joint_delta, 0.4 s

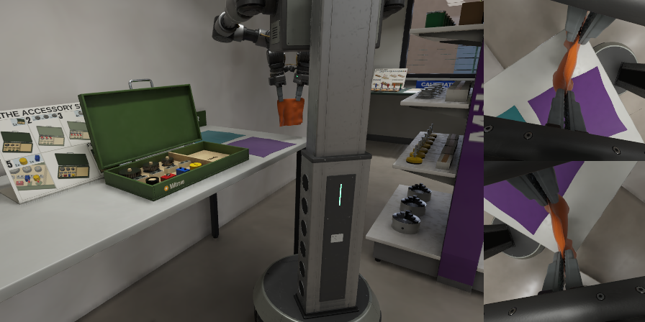R joints 81 13 -103 108 -70 -16 93, 432 -43 213, 5 15 -99, 100 0 5, 5. L joints 80 14 -102 109 -71 -17 93, 429 48 214, 5 -16 -99, -100 0 -5, 4. Torso joints 945. Base. Camera -1109 478 391, 94 -14 -30, -15 -99 -2

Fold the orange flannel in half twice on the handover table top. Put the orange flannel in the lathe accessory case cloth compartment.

R500499500501499499501502 L500500500502499498503498 B500500648
